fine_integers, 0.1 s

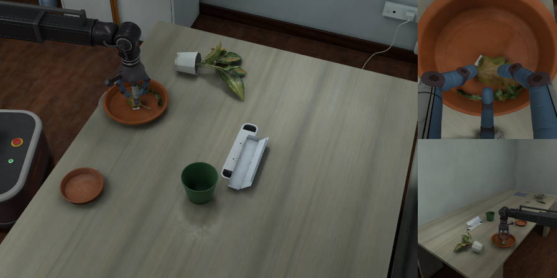R 760 -114 45, -1 0 -100, -26 96 0, 35, tips 0 -25 146, 22 13 147, -22 13 147. Camera 1061 -1453 1389, -3 65 -76, 100 4 0
75957,-11368,4502,4157,-31088,-23,3471,0,-2526,14627,2188,1251,14668,-2228,1260,14662

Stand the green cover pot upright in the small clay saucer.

75956,-11366,6944,4157,-31090,-22,3523,0,-2537,14626,2176,1236,14645,-2288,1333,14656
